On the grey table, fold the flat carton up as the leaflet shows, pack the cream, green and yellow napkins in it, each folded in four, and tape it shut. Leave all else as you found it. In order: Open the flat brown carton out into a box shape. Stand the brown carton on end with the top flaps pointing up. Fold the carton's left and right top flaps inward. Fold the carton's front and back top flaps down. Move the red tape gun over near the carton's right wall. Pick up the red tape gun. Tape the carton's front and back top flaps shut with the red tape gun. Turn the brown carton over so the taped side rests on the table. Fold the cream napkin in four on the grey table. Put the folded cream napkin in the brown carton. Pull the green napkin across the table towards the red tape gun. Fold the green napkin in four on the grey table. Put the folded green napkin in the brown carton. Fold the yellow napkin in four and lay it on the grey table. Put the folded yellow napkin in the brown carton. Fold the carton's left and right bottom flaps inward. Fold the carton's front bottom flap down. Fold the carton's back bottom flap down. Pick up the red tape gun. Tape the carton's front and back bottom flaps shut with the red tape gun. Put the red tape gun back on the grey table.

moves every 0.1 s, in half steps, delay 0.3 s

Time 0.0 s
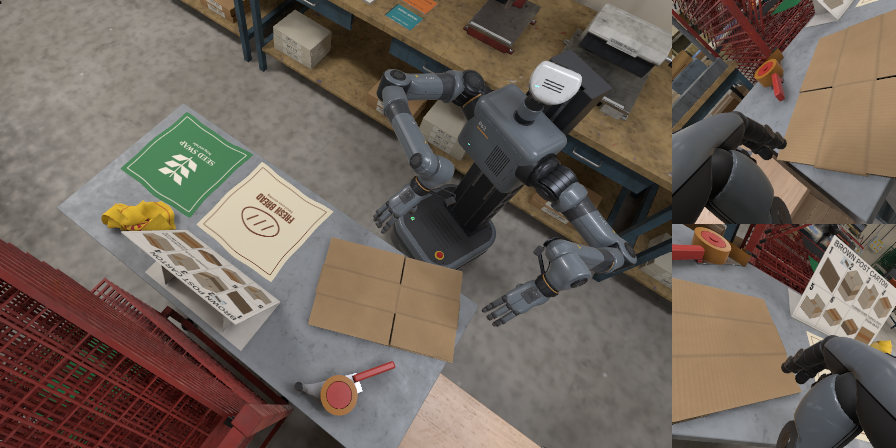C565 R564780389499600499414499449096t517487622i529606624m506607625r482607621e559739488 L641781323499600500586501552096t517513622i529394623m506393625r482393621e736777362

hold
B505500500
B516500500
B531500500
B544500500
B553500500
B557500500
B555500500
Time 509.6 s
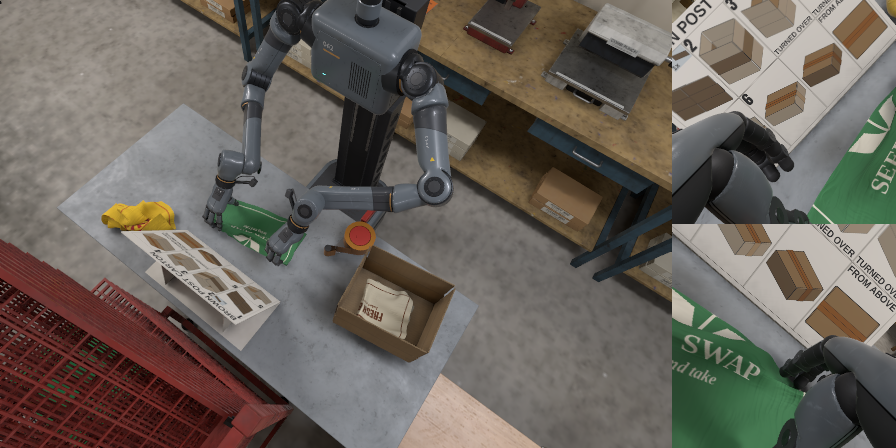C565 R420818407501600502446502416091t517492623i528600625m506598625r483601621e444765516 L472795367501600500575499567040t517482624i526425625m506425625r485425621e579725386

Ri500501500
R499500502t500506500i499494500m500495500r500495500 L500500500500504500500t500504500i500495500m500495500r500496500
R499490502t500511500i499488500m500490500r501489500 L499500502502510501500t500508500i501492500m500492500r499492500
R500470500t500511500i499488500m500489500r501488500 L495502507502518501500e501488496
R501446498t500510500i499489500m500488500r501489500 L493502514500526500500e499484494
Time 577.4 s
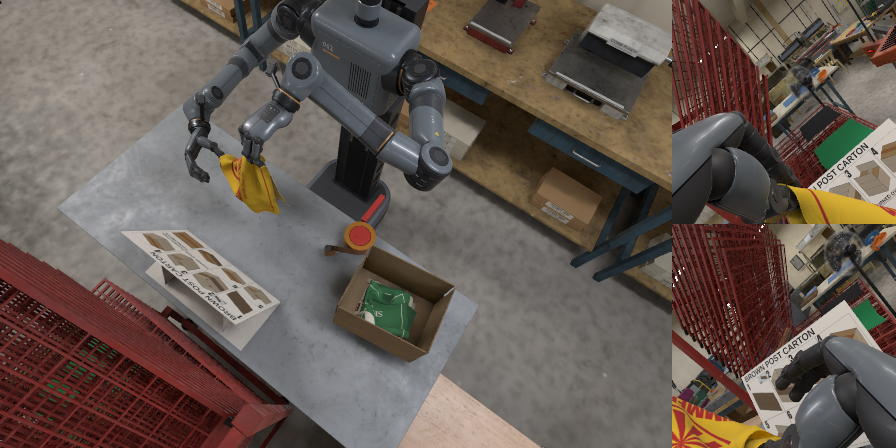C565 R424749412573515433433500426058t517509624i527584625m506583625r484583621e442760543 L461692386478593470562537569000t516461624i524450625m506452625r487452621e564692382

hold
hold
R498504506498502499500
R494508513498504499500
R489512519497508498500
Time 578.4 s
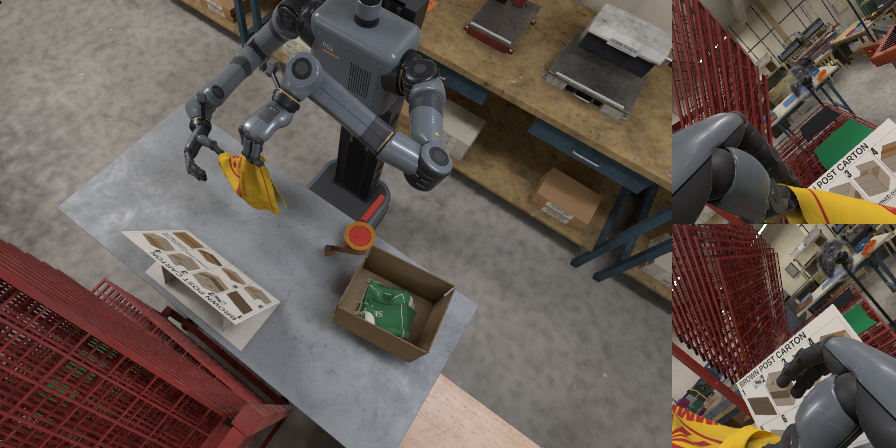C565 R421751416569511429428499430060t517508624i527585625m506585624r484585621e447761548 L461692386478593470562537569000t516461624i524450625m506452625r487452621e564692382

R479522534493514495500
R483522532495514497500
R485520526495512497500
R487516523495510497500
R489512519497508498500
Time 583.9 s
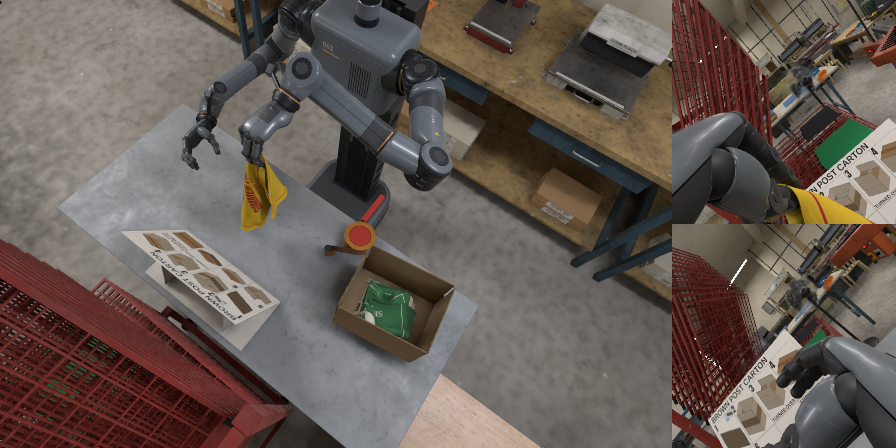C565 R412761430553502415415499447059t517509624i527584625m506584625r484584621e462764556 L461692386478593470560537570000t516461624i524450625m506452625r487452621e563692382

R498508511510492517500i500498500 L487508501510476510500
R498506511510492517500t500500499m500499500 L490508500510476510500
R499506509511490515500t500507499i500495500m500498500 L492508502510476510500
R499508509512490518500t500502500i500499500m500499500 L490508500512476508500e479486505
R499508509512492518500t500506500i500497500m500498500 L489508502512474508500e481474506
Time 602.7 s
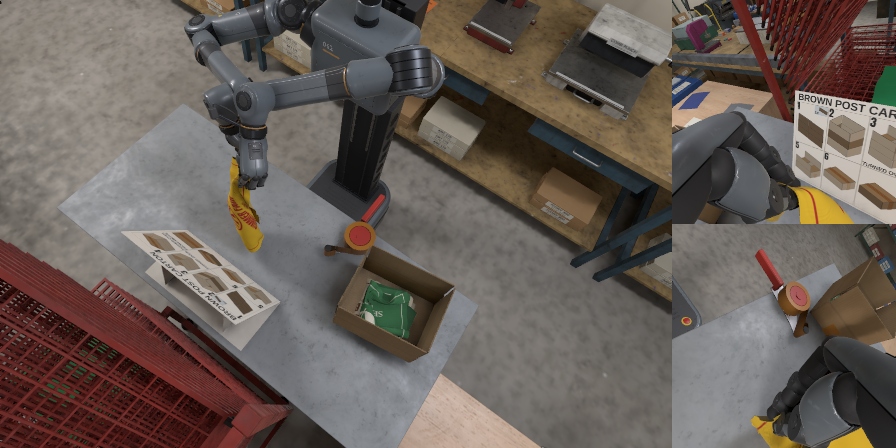C565 R443753423468594495589529466000t512540624i523546623m506553626r487547621e410719513 L452723386471596495474497597000t516460624i524450625m506453625r487452621e545645408

R486488513510476492500 L518512505489524495500e522492500
R489488509508476496500 L517510504492524494500e520492499
R490488508504474498500 L515510503495526494500e523496494
R487488508501474498500 L516510501496526492500
R487490508501476498500 L517510504496526492500
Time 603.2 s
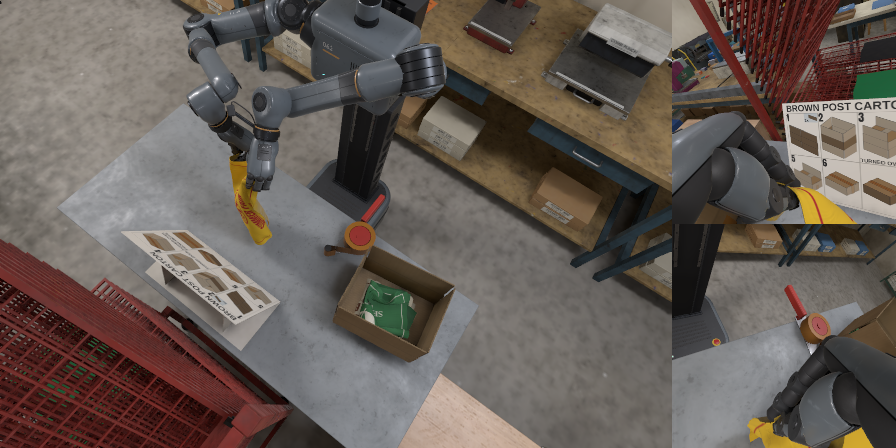C565 R439750427475597497596525490000t511540623i523545623m506553626r487547621e409717511 L457727387475596491496508600000t516460624i524450625m506452625r487452621e550644407

R485488507500476500500 L515510506495526494500
R488486506500474500500 L517512507495526494500
R487486505501474498500 L517512507496526492500
R487488505501474498500 L517512507496526492500
R485488504501474498500e496478495 L517512507496526492500
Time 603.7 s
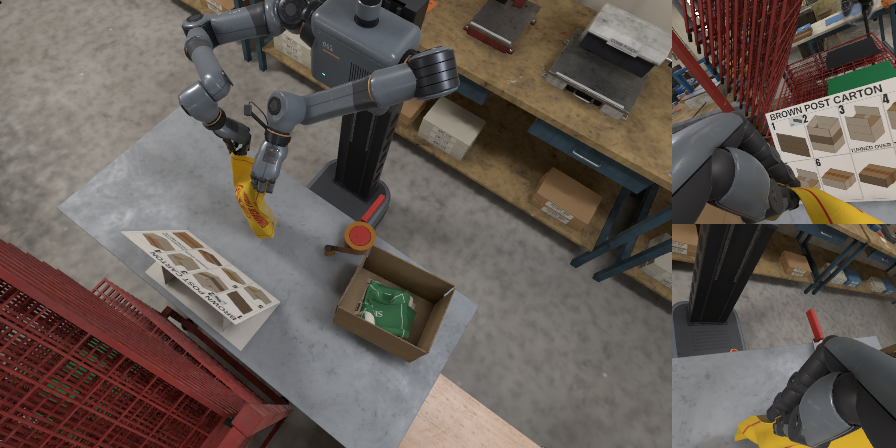C565 R436747429477597492596524511000t511540623i523545623m506553626r487547621e409716510 L461729388479597492519512597000t516460624i524450625m506452625r487452621e556644405

R486488503501476498500e495466494 L517512507495526494500
R486486503500476500500e496464492 L518510510495526494500
R486486503500474500500e497462491 L519512511496526492500
R484486501501474498500e498464489 L519512508496526492500
R484486501501474498500e500466490 L518512510496526492500e531522480
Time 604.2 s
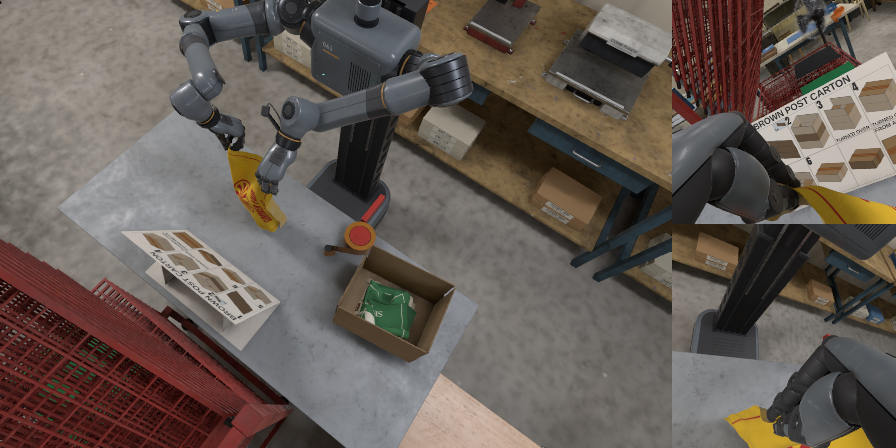C565 R432744429481597487591522534000t511540623i523544623m506553626r487547621e409712508 L465733390484598492543514589000t516460624i524450625m506452625r487452621e562645403

R484486499501474498500t509528488e498466492 L518512510496526492500
R485486497500476500500e500468490 L519514508495526494500
R487488498500480500500e500476490 L516510509495522494500
R488490499501484498500e501482491 L513508509496516495500e518512488
R491494499501488498500e501484491 L507506507498512496500e516518484
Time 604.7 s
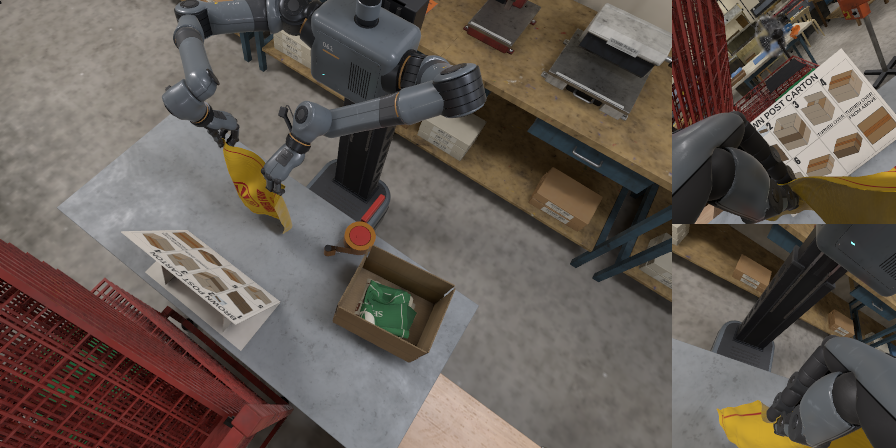C565 R428740429486598484579521557000t511541623i523544623m506554627r487547621e408701506 L471737393490599490566515573000t516460624i524450625m506452625r487452621e572649400

R494496498500492500500e501486496 L505506503499508497500e514516487
L504502501
R500498500500498500500 L502500501500502500500
hold
hold
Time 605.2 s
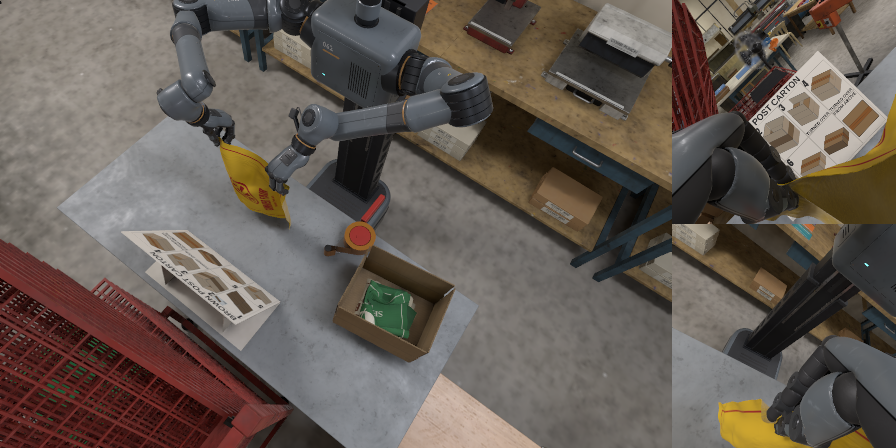C565 R426738429488598483573520565000t510541623i523544623m506554627r487547621e408697504 L473738394492599489574514566000t515460624i524450625m506452625r487452621e575652397

hold
hold
hold
hold
hold
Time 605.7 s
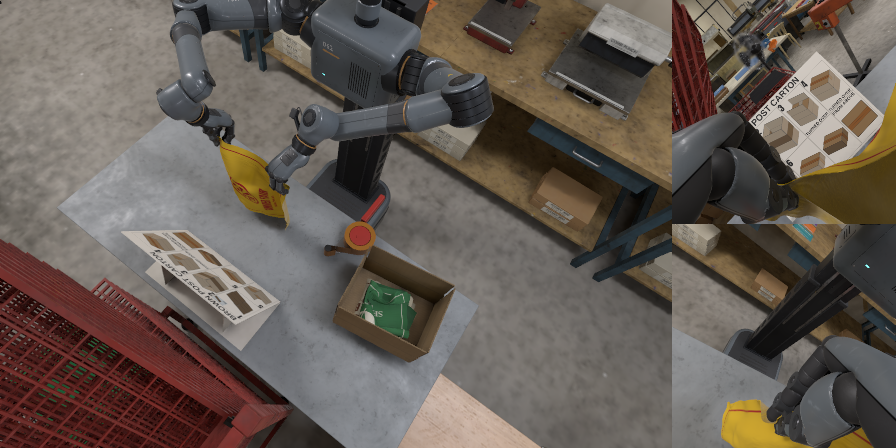C565 R426738429489598483573520565000t510541623i523544623m506554627r487547621e408697504 L473738394492599489574514566000t515460624i524450625m506452625r487452621e575652397

hold
hold
hold
hold
R500500500
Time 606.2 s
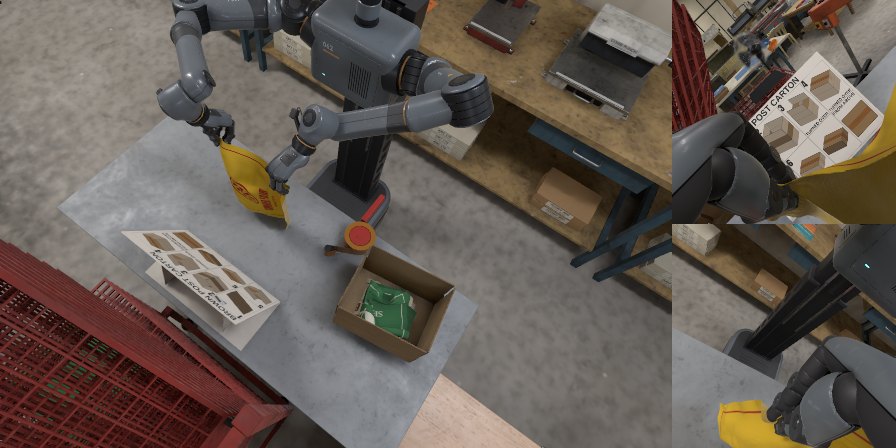C565 R426738429489598483573520565000t510541623i523544623m506554627r487547621e408697504 L473738394492599489574514566000t515460624i524450625m506452625r487452621e575652397

hold
hold
hold
hold
hold
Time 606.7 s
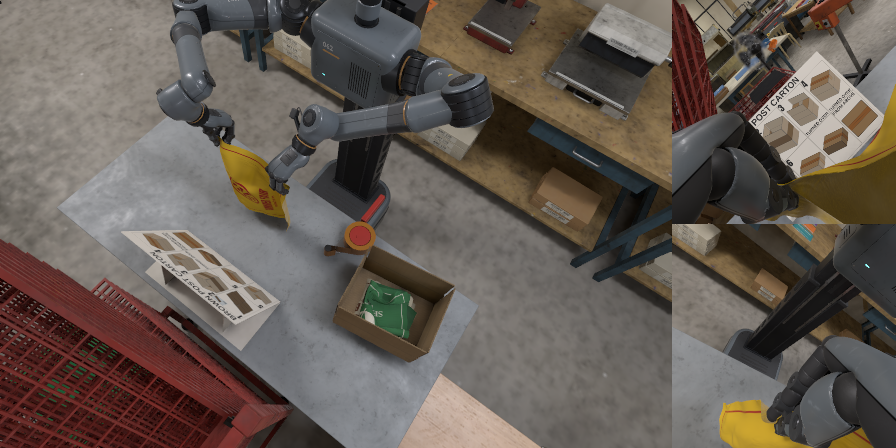C565 R426738429489598483573520565000t510541623i523544623m506554627r487547621e408697504 L473738394492599489574514566000t515460624i524450625m506452625r487452621e575652397

hold
hold
hold
hold
hold
hold
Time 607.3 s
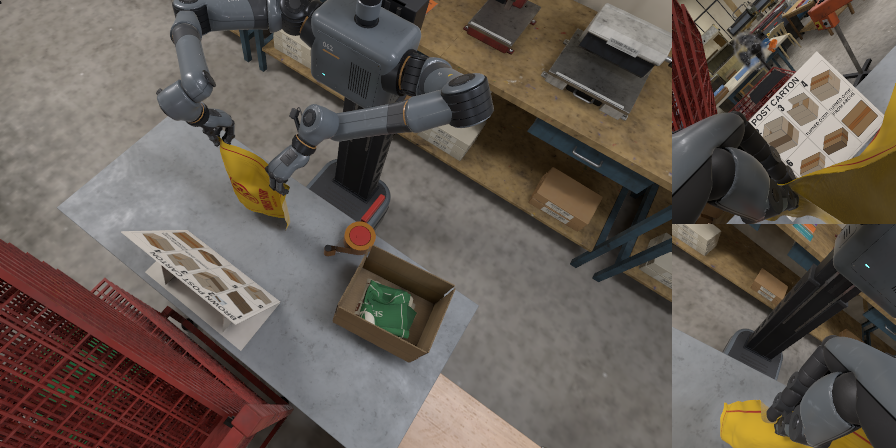C565 R426738429489598483573520565000t510541623i523544623m506554627r487547621e408697504 L473738394492599489574514566000t515460624i524450625m506452625r487452621e575652397

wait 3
L503498499498500499500
R498498503e500488507 L506496499499498497500
R497496508502498501500e500484507 L508496498498496496500
R495494511501496503500e500482507 L508494498499496494500
R495494511e499488512 L508494498499494494500
R494492508500498500500e500492507 L508494498497494493500
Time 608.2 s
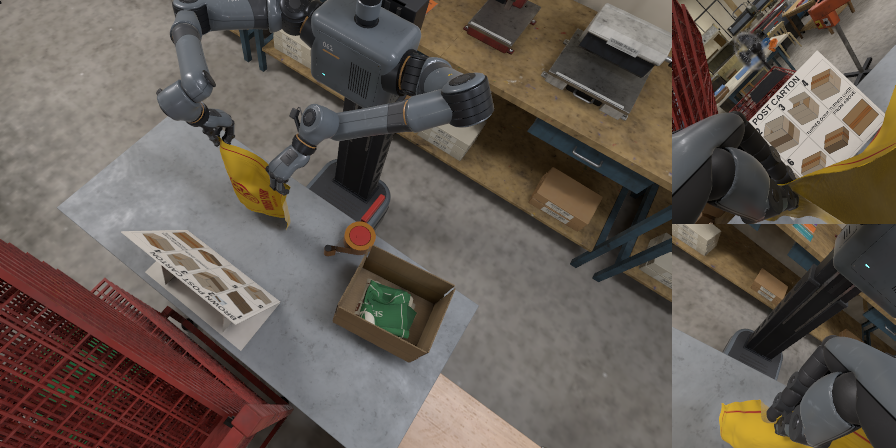C565 R425738429488598483573520565000t510541623i523544623m506554627r487547621e408695505 L474738394493599488573513567000t515460624i524450625m506452625r487452621e575651397

R494494508500496500500 L508494498497496493500
R494494508 L508494498497496493500
R496494509502498501500 L509494497498494496500
R496494509502498501500e501488503 L509494497498494496500
R494494508500496500500e501482506 L509494497499494494500
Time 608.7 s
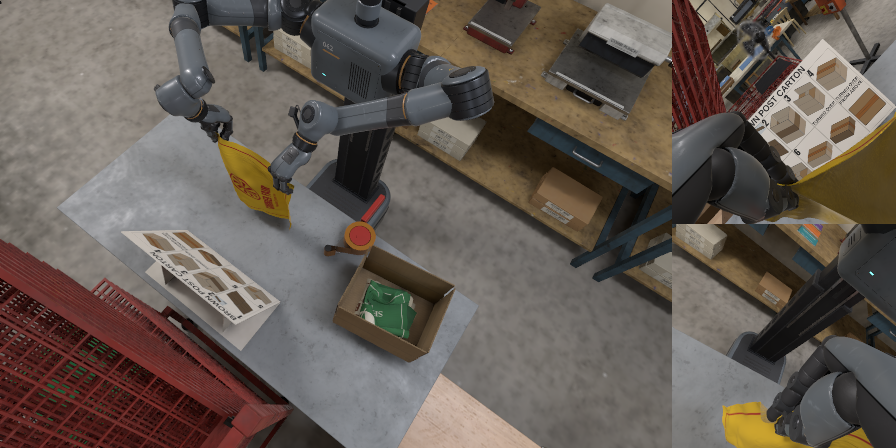C565 R424736432488598482570521568000t510541623i523544623m506554627r487547621e408693507 L477736393499599486571510570000t515460624i524450625m506452625r487452621e574649400

R495494507e501482506 L508494498499496494500
R494496508500498500500e500488510 L507494497499496494500
R495496507 L506496499498496496500
R497498505
L503500499
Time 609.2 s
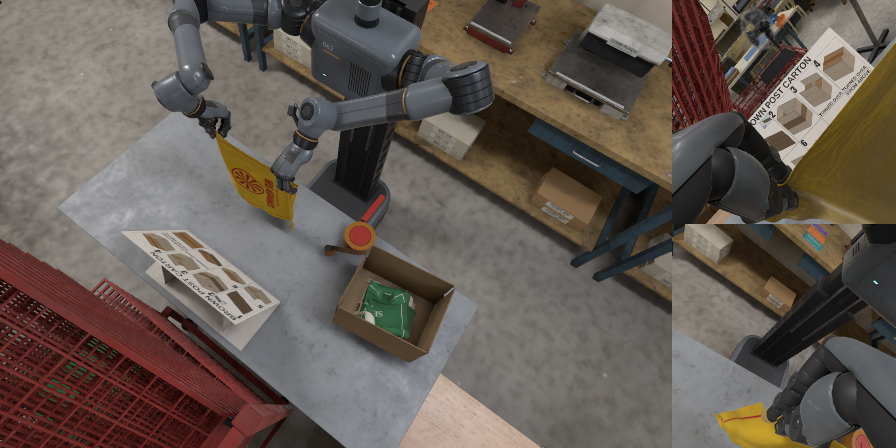C565 R423735434488598483569521570000t510541623i523544623m506554627r487548621e408689509 L479735393504599485568508573000t516460624i524450625m506452625r487452621e574647401

R501500498 L500500500
L501500498
hold
R499500502
hold
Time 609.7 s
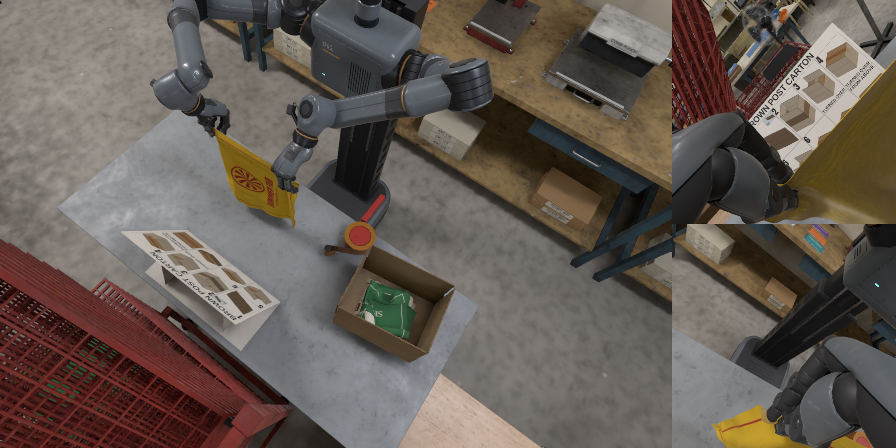C565 R423734434488598483568521570000t510541623i523544623m506554627r487549622e408689509 L479734393506599484567508574000t516460624i524450625m506452625r487452621e573646402

hold
hold
hold
hold
hold
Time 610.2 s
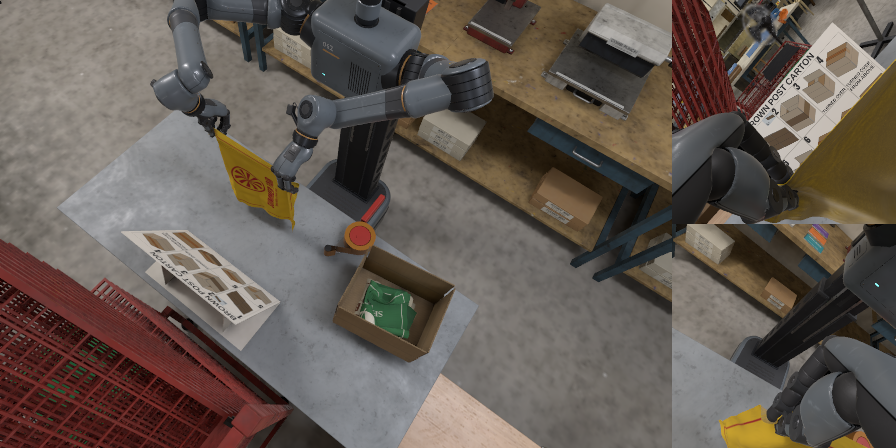C565 R422734434488598483568521570000t510541623i523544623m506554627r487549622e408689509 L479734392506599484567508574000t515460624i524450625m506452625r487452621e573647401

hold
hold
hold
hold
hold
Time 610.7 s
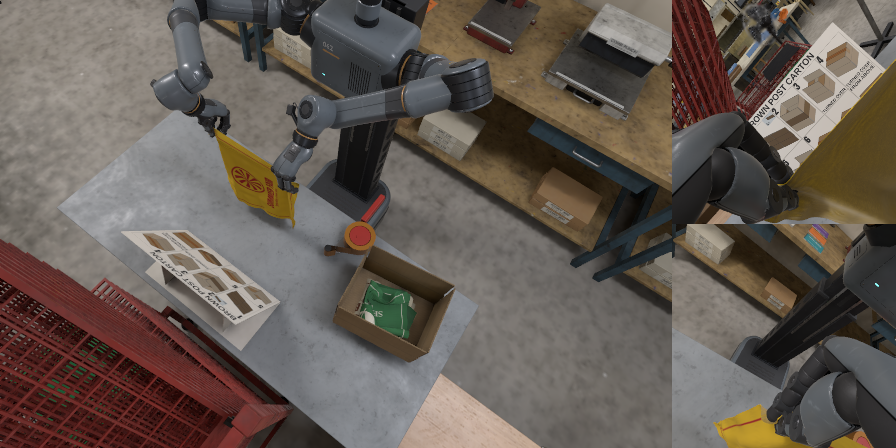C565 R422734434488598483568521570000t510541623i523544623m506554627r487549622e408689509 L479734392506599484567508574000t515460624i524450625m506452625r487452621e573647401

hold
hold
hold
R504502505 L504504505
R509506511 L508508510502500501500
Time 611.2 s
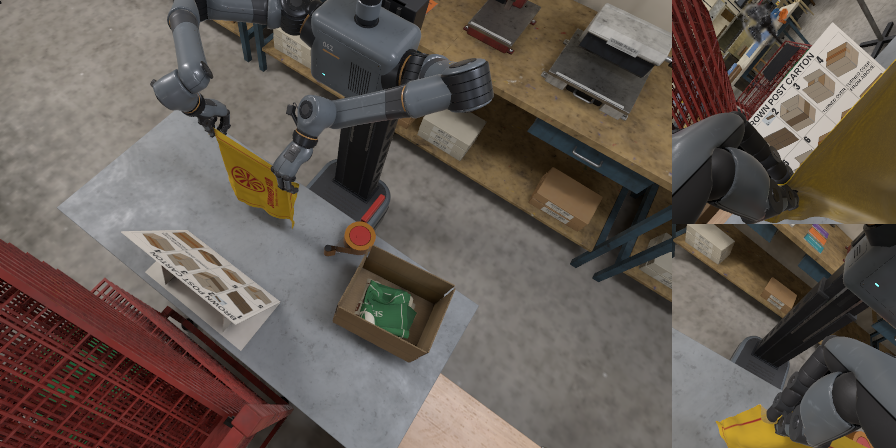C565 R422734434488598483568521570000t510541623i523544623m506554627r487549622e408689509 L479734392506599484567508574000t515460624i524450625m506452625r487452621e573647401

R513512514 L511512515503500502500
R514518512 L510516517503500502500
R508522506502500501500 L504522508502500504500
R499524497 L497524498504500505500
R492522487 L490524486
R486520481 L488520479503500502500
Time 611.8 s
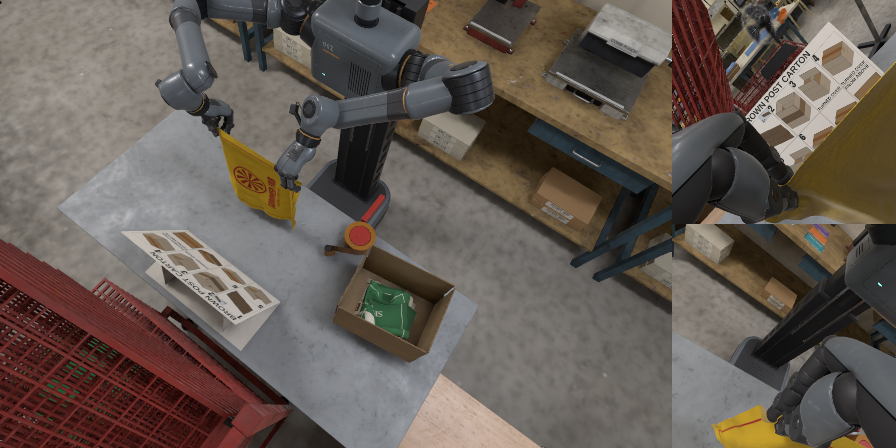C565 R425737437488598483568521570000t510541623i523544623m506554627r487548622e408690511 L481737396504599486567508574000t516460624i524450625m506452625r487452621e574648400

R485518480 L485516480502500504500
R485516480 L486516481
R486516481 L486516481501500503500
R486518481 L486518481503500502500
R486518481 L486518481
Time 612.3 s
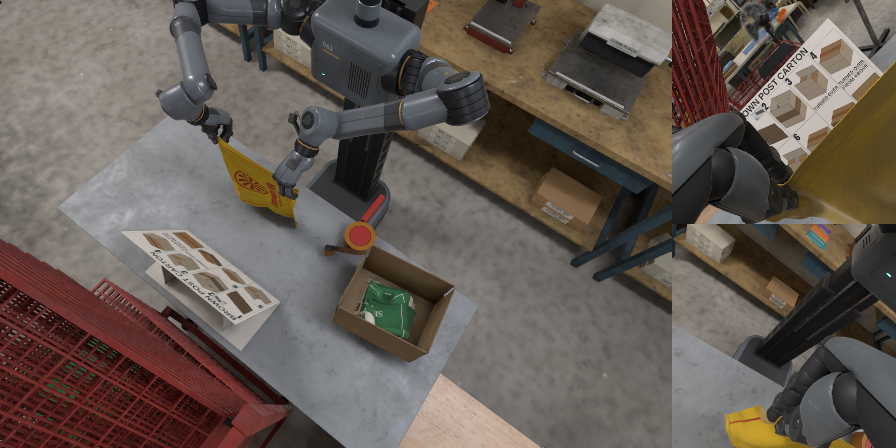C565 R422743433488598484568520570000t510541623i523544623m506554627r487548621e408693507 L478743391501599489566508575000t516460624i524450625m506452625r487452621e572652397

R486518481 L486520481501500503500e496528481
R485518483 L486520481
R486518481 L488518482501500503500
R486520481 L488518482
R487520484 L488518482503500502500
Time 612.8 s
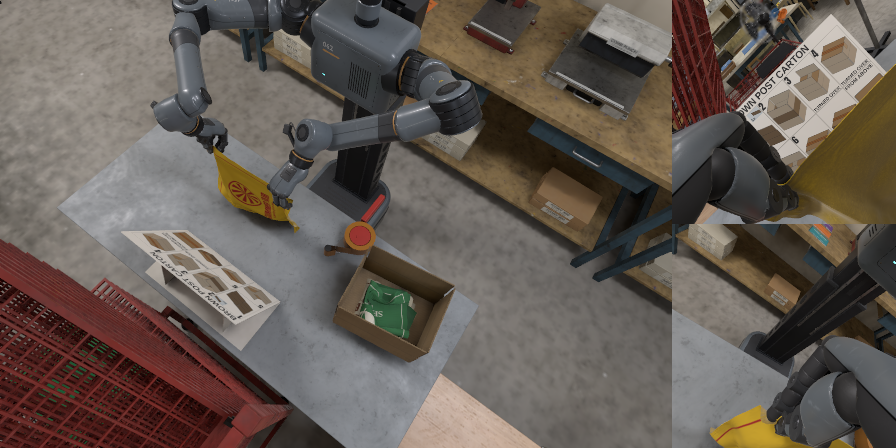C565 R419747428488598484568520570000t510541623i523544623m506554627r487548621e409696503 L475748387499600490566508575000t516460624i524450625m506452625r487452621e570657394

R487520484 L488520482
R488520482 L487520484
R487520484e504504483 L488520482501500503500
R487520484e504502483 L488520482
R488520482 L488522482
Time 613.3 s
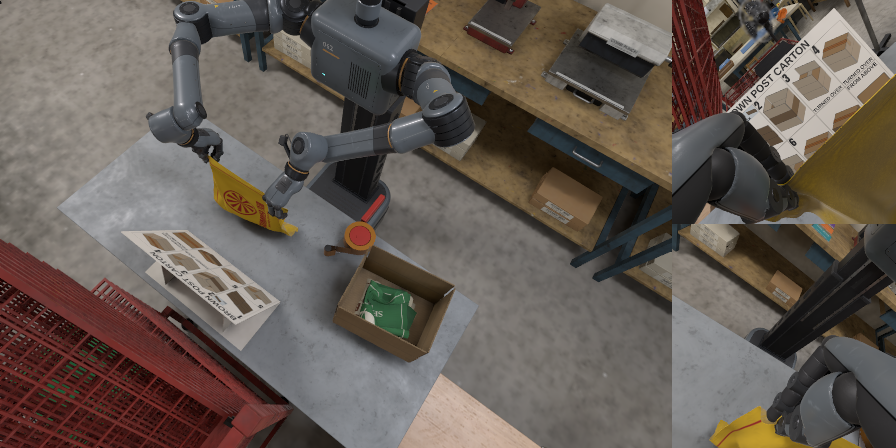C565 R415753423488598484568520570000t510541623i523544623m506554627r487548621e410699497 L471754381498600492566508575000t516460624i524450625m506452625r487452621e566662390

R488520482 L487522484
R487522484 L489522485501500503500
R487522484 L487520484
R489522485 L490520483
R489522485 L489522485
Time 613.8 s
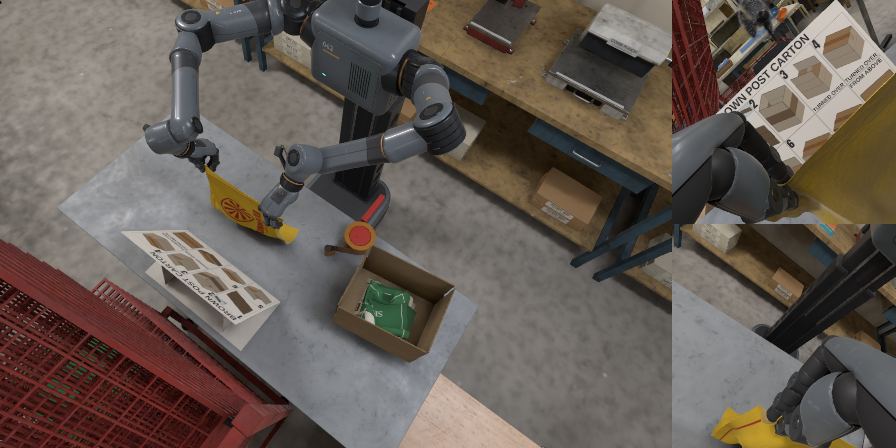C565 R411759418488598484568520570000t510541623i523544623m506554627r487548621e412702491 L467759377497600492566508575000t516460624i524450625m506452625r487452621e563667388

R489522485 L489522485502500501500e486514495
R489522485 L489522485e485512497
R489522485 L489524485e486516495
R489522485 L490522483e489518495
R489522485 L489522485e489520495
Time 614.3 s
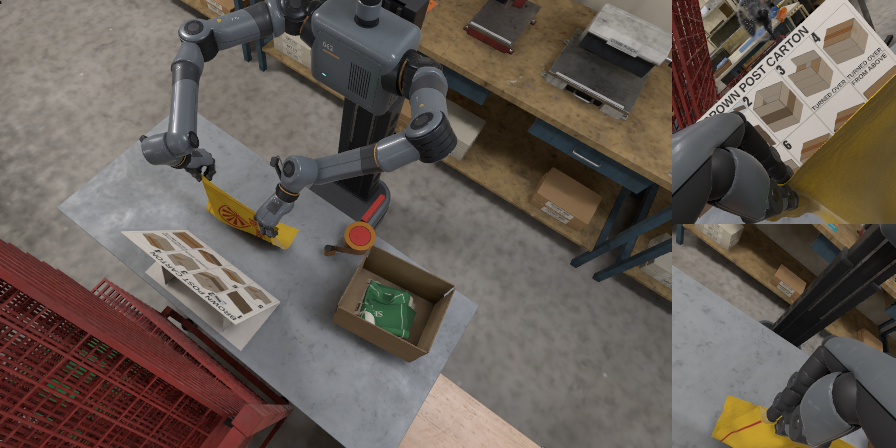C565 R408765413488598484568520570000t510541623i523544623m506554627r487548621e414705486 L464765372495600493566508575000t516460624i524450625m506452625r487452621e559671387

R489524485 L490524486e488518496
R489524485 L490522486e487514498
R490522486 L490524486
R490522486 L490524486
R490524486 L490524486
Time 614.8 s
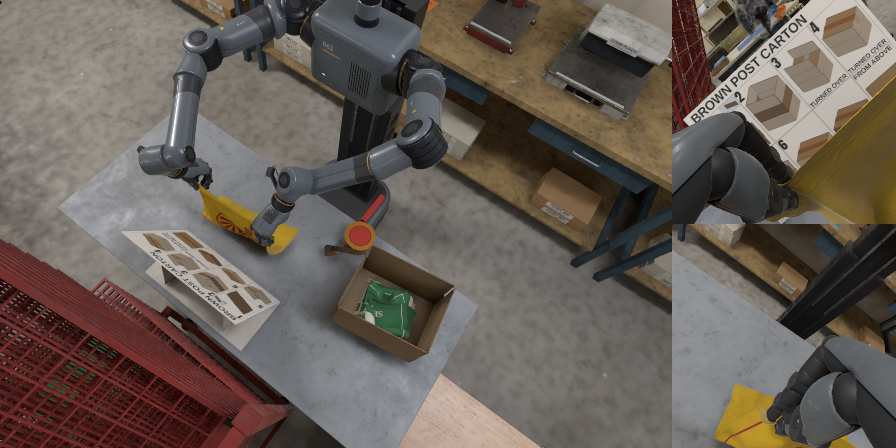C565 R405772409488598484568520570000t510541623i523544623m506554627r487548621e418708480 L461772368495600493566508575000t516460624i524450625m506452625r487452621e555676386

R490524486 L490524486
R490524486 L490522486
R491520489 L492520490
R493514493 L494514491
R496510495 L497510493
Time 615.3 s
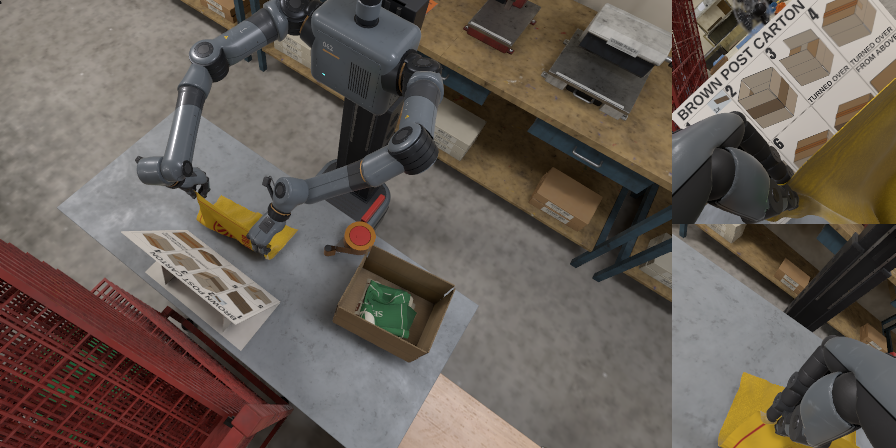C565 R402778406488598484568520570000t510541623i523544623m506554627r487548621e422710475 L458778364495600493566508575000t516460624i524450625m506452625r487452621e552681385

R498508496 L498508496
hold
hold
hold
hold
